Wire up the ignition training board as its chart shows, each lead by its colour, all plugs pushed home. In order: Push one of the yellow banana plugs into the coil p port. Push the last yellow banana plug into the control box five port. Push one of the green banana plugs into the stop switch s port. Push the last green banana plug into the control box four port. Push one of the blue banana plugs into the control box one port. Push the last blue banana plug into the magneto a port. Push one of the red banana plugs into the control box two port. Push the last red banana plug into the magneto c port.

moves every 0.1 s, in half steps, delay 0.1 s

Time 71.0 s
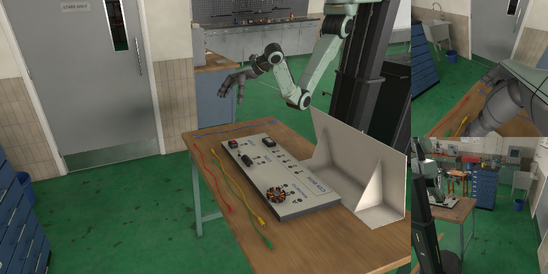C529 R522600529458586471443500582115t519487648i527625649m505626650r484626645e611618558

hold
Rm500498500
Ri497500500m500477498r500488501
Ri495500500m501448482r500451492
Ri493500499m502435455r502429465
Rm502452449r503439437
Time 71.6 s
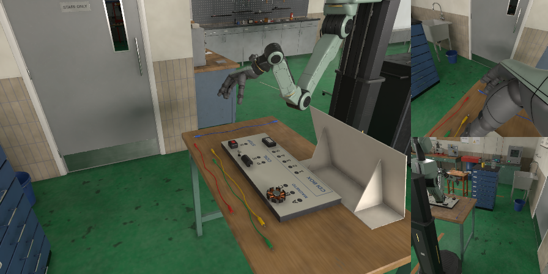C529 R522600529458586471443500582092t519487648i523624649m506574632r483578637e611618558

Rm502478463r503470444
Rm501495485
Rm501498492r500500491
Rm500500494
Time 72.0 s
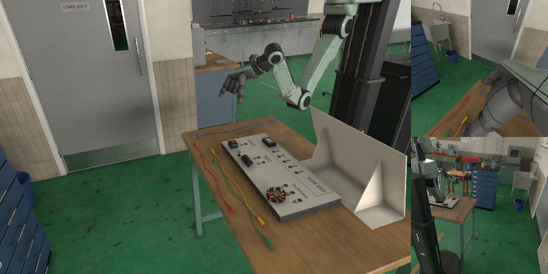C529 R522600529458586471443500582080t520487647i520621650m508553594r486548581e611618558

B500500499
Rr500500499 B499500496
B498500492
B497500487
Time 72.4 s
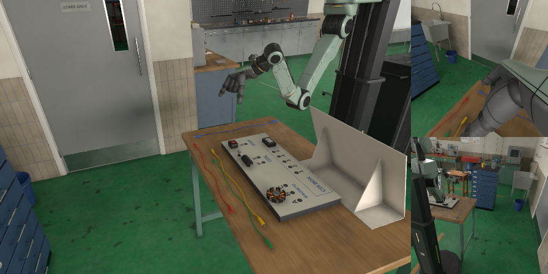C529 R521601531458586471443500582080t520487647i520621650m508553590r486548580e611618558

B496500483
B495500479
R499500502 B494500476
B492500472
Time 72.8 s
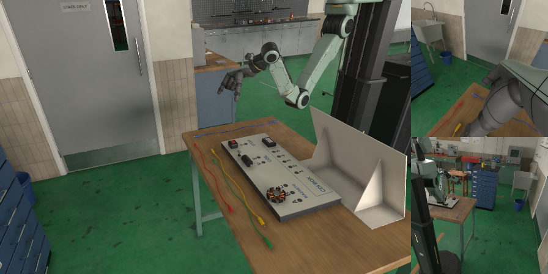C529 R519601542456586474449500586080t520487647i520621650m508553590r486548580e611618563

B491500468
B491500464
B491500461
R500500502 B490500458
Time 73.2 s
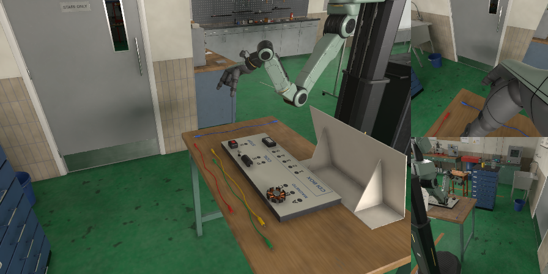C529 R518600561454586479458500591080t520487647i520621650m508553590r486548580e611618572

B488501454
B487501451
B487501449
B487501447
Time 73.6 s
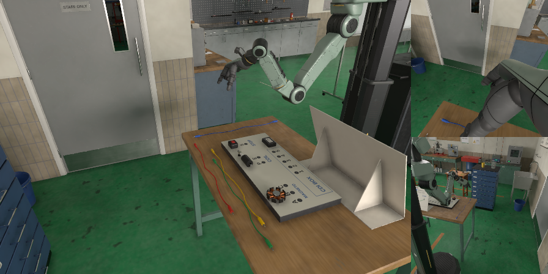C529 R519600587451586486473500596080t520487647i520621650m508553590r486548580e613618584

B486501444
B485501441
B484501439
R502498502 B484501438
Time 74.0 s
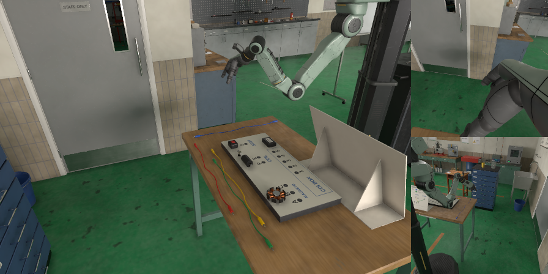C529 R526601617449586495491500600080t520487647i520621650m508553590r486548580e618618597

B484501436
B484501434
B483501433
B483501432
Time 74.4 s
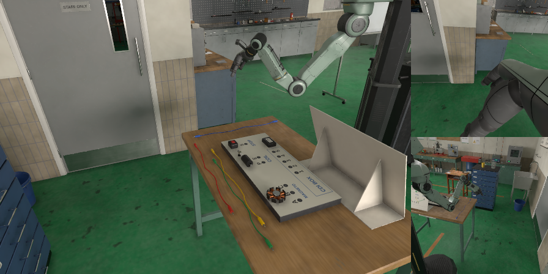C529 R540601650449586506511500599080t520487647i520621650m508553590r486548580e626618611

B482501431
B482501431
B482501431
B483501430
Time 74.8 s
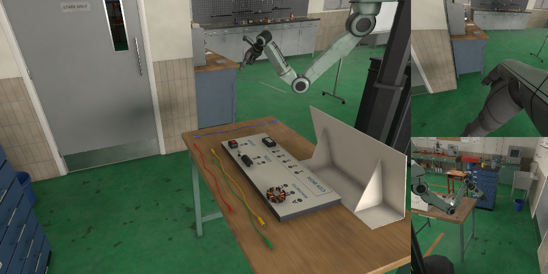C529 R562600680452586516532500595080t520487647i520621650m508553590r486548580e638618624

B483501430
B483501431
B482501432
B483501432
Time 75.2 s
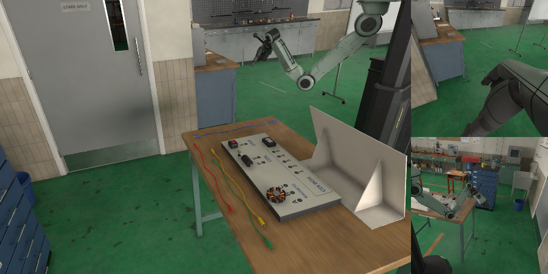C529 R590601705456586526552500586080t520487647i520621650m508553590r486548580e651618634

B483501433
B483501435
B484501437
B485501438
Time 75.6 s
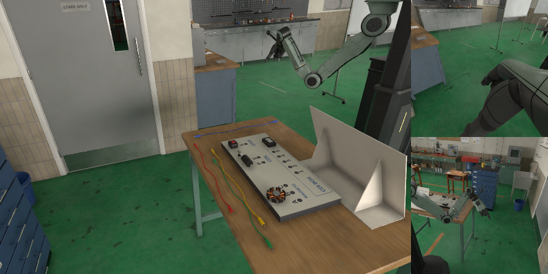C529 R621600722463586535568500573080t520487647i520621650m508553590r486548580e666618640

B485501441
B485501443
B486501445
B487501448
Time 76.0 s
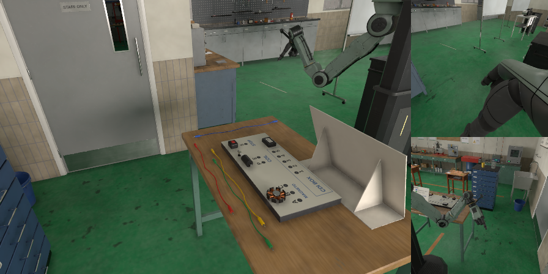C529 R650600732469586541580500560080t520487647i520621650m508553590r486548580e680618643

B488501451
B488501454
R498500499 B489501457
B490501460
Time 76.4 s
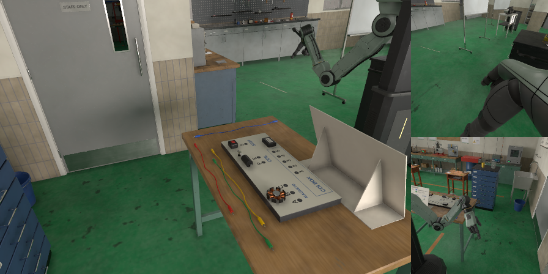C529 R675600736476586545588500547080t520487647i520621650m508553590r486548580e692618643

B491501463
B491501467
B492501471
R498500500 B494501474
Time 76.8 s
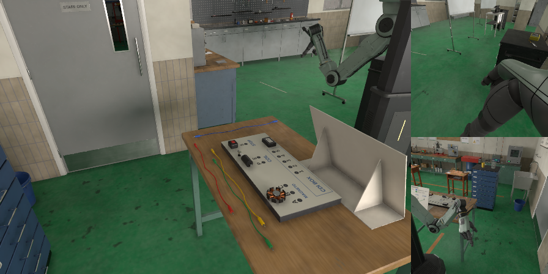C529 R693600736481586547593500537080t520487647i520621650m508553590r486548580e700618642

B495501478
B495501482
R498500500 B496501486
B498501490
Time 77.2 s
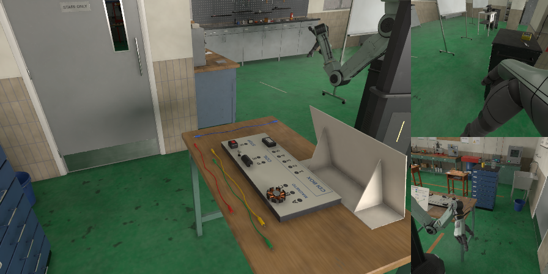C529 R703600736484586548595500532080t520487647i520621650m508553590r486548580e704618642

B499501494
hold
B502501501
B505501503
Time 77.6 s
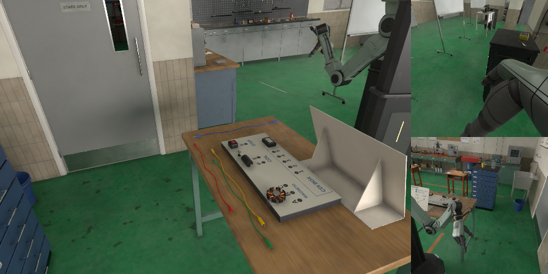C529 R704600736484586549595500531080t520487647i520621650m508553590r486548580e705618642

B508501505
B511501507
B514501509
B517501510
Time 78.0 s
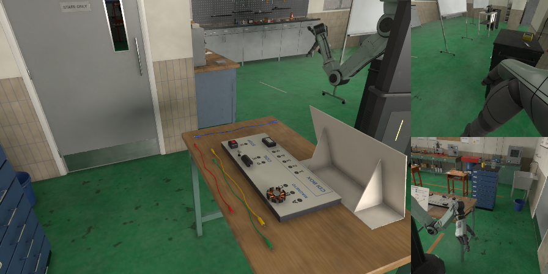C529 R699600740483586548594500534080t520487647i520621650m508553590r486548580e703618646

B520501512
B523501513
B526501515
B528501516
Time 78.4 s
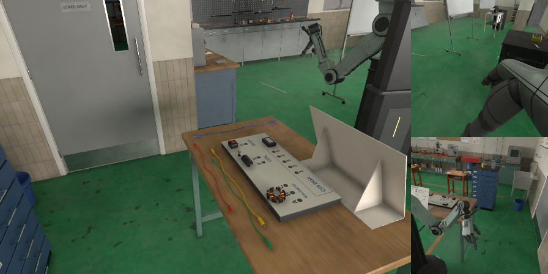C529 R688600748480586547592500540080t520487647i520621650m508553590r486548580e698618655

B531501518
B534501520
R498500502 B536501522
B539500524
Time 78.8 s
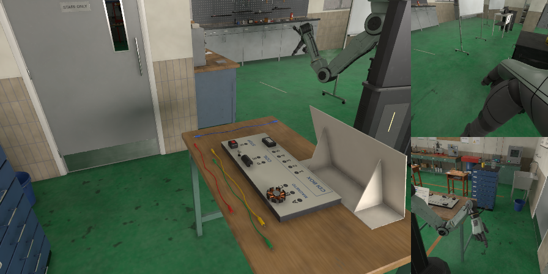C529 R673600759476586545588500547080t520487647i520621650m508553590r486548580e691618667

B542500526
B544501531
B546501534
B548501534
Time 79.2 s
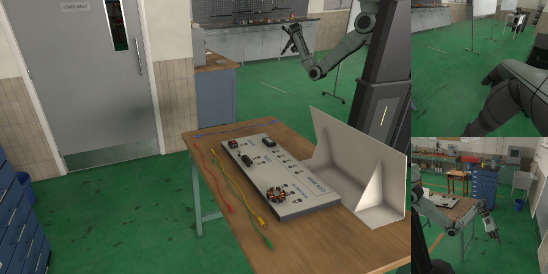C529 R654600773471586542583500556080t520487647i520621650m508553590r486548580e680618683

B550501536
B552501539
B554501542
B556501544
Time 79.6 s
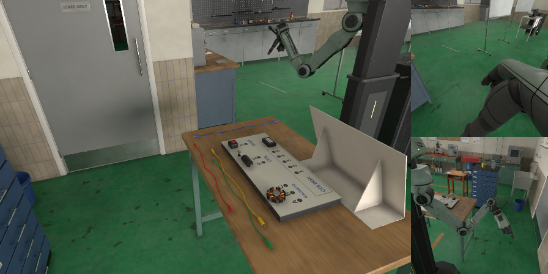C529 R628600786466586538575500566080t520487647i520621650m508553590r486548580e666618700

B558502546
R498502499 B559502548
B560502548
B561502549
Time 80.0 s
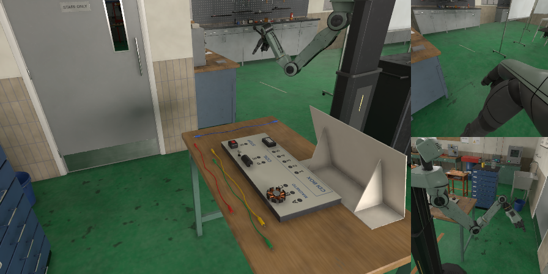C529 R597601796461586533565500576080t520487647i520621650m508553590r486548580e647618716

B563503550
B564503551
R497500500 B564503550
B565503551
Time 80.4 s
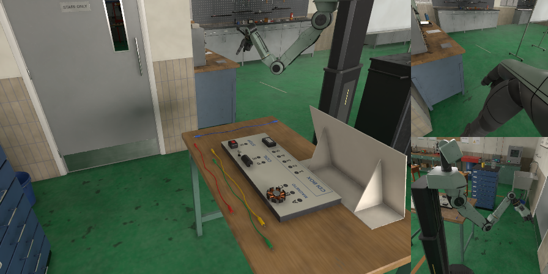C529 R561601801456586527552500585080t520487647i520621650m508553590r486548580e623618730

B566503552
B566503553
B566503553
B567504553
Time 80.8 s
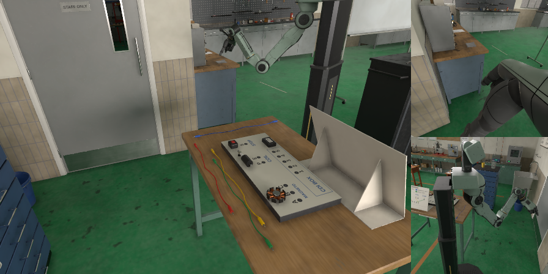C529 R524600801453586519537500593080t520487647i520621650m508553590r486548580e597618741

B567504553
B567503551
B566503550
B566503552
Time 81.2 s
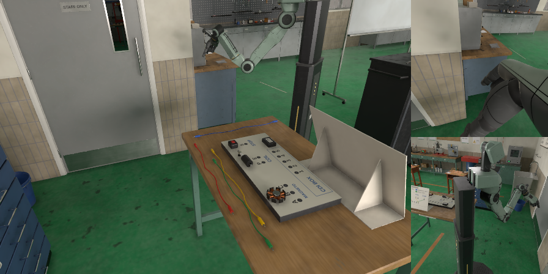C529 R487600795450586511521500598080t520487647i520621650m508553590r486548580e569618748

B565504551
B564504551
B563503548
B563503546
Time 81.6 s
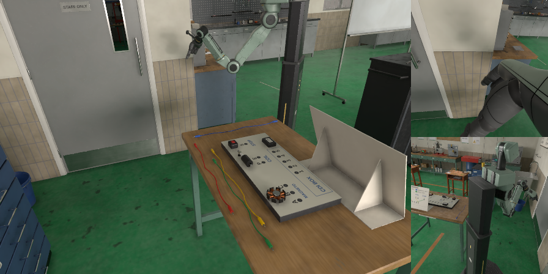C529 R453600782449586503506500600080t520487647i520621650m508553590r486548580e541618749

B562503548
B560503547
B558503546
B557503544
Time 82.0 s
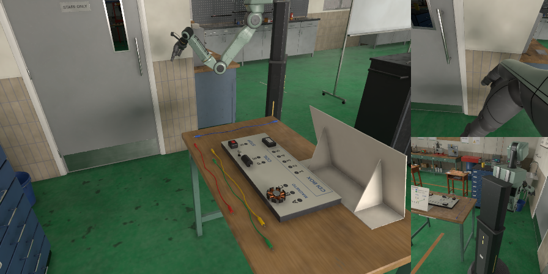C529 R423601766449586495490500600080t520487647i520621650m508553590r486548580e515618747

B556503542
B554503540
B552502538
B549502536
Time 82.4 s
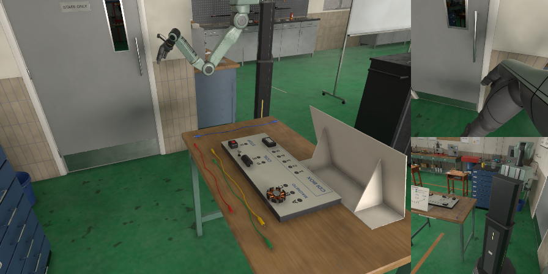C529 R398601748450586488477500597080t520487647i520621650m508553590r486548580e493618741

B547502536
B545502534
B544502531
B541501529
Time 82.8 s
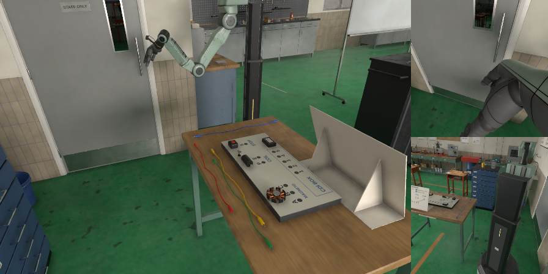C529 R380600730452586483466500594080t520487647i520621650m508553590r486548580e474618734

R500500502 B538501527
B536501526
B533501523
B530501521
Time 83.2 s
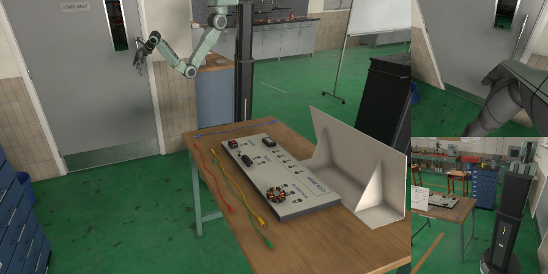C529 R367600715454586478458500591080t520487647i520621650m508553590r486548580e460618727

B527501519
B525501516
R501498502 B522500514
B519500512
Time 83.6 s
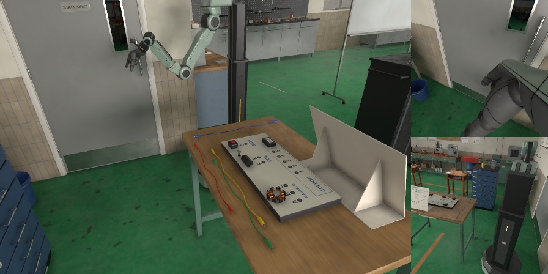C529 R358600704455586476452500588080t520487647i520621650m508553590r486548580e451618722

B516500512
B513500510
B510500508
B507500506
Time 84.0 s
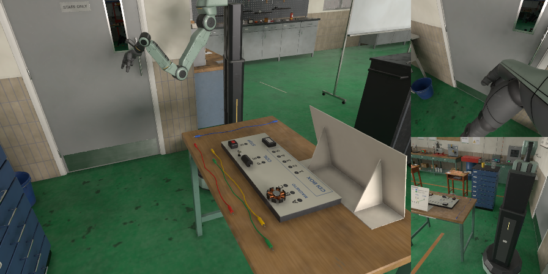C529 R354600698456586474450500586080t520487647i520621650m508553590r486548580e446618719

B504500504
hold
hold
B500500500
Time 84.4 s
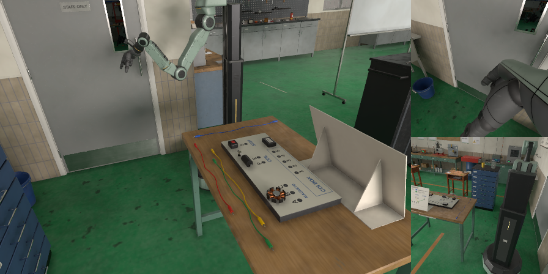C529 R353600697456586474449500586080t520487647i520621650m508553590r486548580e445618718

B501500501
B504500503
B507500505
B510500507
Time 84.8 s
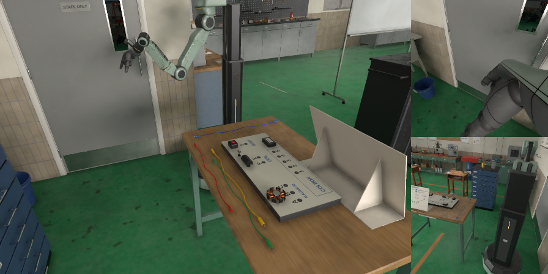C529 R352600696456586474448500586080t520487647i520621650m508553590r486548580e443618717

B513500509
B516500511
B519500513
B522500516
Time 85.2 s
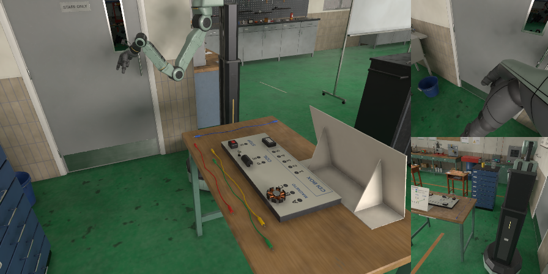C529 R348600688457586472445500584080t520487647i520621650m508553590r486548580e438618714

B525500518
B528500520
B531501523
R499500497 B533501526
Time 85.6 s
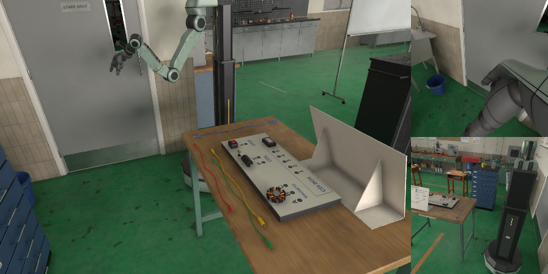C529 R340600675459586469440500580080t520487647i520621650m508553590r486548580e429618706

B536501526
B538501528
B541501531
B543501533
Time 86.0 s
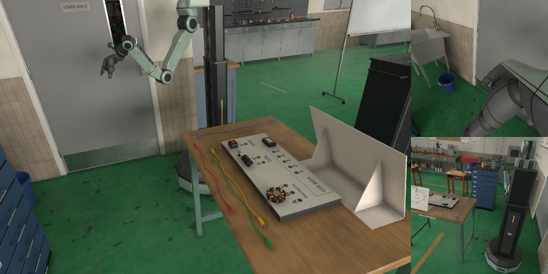C529 R331600656462586466433500574080t520487647i520621650m508553590r486548580e417618695

B546501535
B548502537
B550502539
B552502539
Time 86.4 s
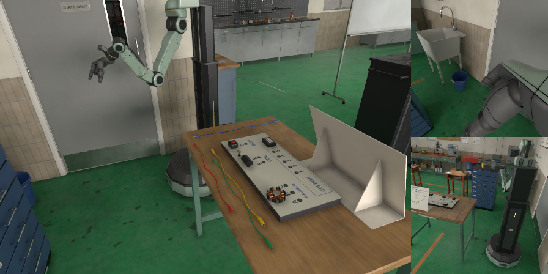C529 R323600631466586462425500566080t520487647i520621650m508553590r486548580e403618679

B554502541
B555502543
R501500498 B557502544
B559503545
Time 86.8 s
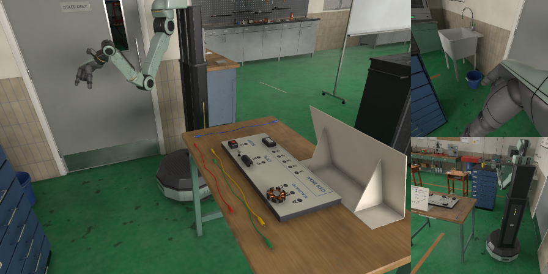C529 R317600601472586457417500555080t520487647i520621650m508553590r486548580e390618660

B561503547
B562503546
B562503547
B563503548
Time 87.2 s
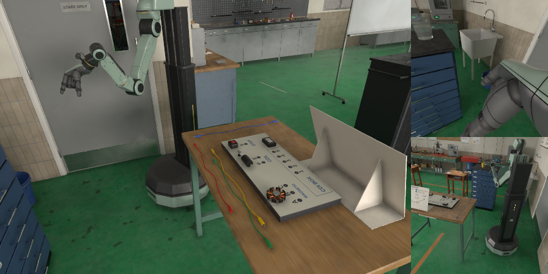C529 R315600566479586454409500542080t520487647i520621650m508553590r486548580e379618636

B564503548
B565503549
B566503550
B566504551
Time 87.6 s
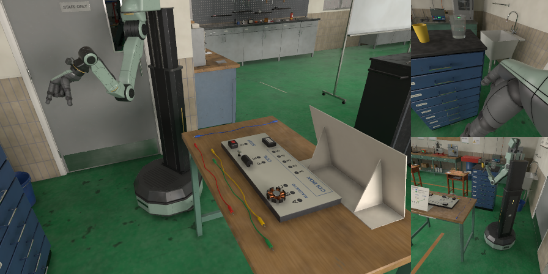C529 R319600531486586451404500528080t520487647i520621650m508553590r486548580e371618609

B567504551
B567503549
B566503549
B566504551
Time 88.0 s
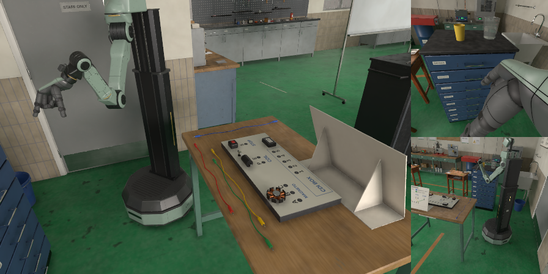C529 R328600495494586449401500512080t520487647i520621650m508553590r486548580e367618581

B566504550
B566503548
B565503547
B564503548
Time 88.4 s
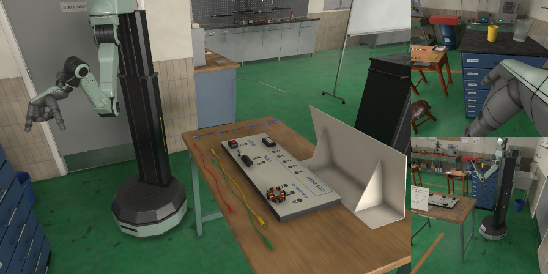C529 R343600461502586449400500496080t520487647i520621650m508553590r486548580e368618552

B563503547
B563503547
B562503546
B560503544
